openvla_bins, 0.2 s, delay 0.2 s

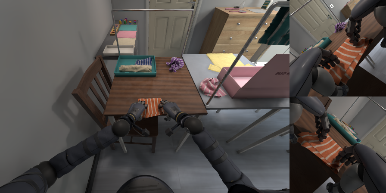R 108 97 671, -20 32 93, -42 -88 21, 61, tips 15 9 124, 21 84 125, 4 85 125, -12 84 122, -27 86 109. L -10 98 670, 19 29 94, -37 91 -21, 57, tips 15 -11 124, 21 -83 125, 4 -84 125, -13 -84 122, -27 -84 109. Base. Head -4 48. Camera 1347, 0 -67 -74

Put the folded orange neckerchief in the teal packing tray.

127 128 128 131 127 129 126 128 131 128 128 125 128 128 126 128 128 126 128 128 126 128 129 128 128 132 129 127 120 128 127 128 128 130 128 128 130 128 128 130 128 128 130 128 128 128 128 128 128
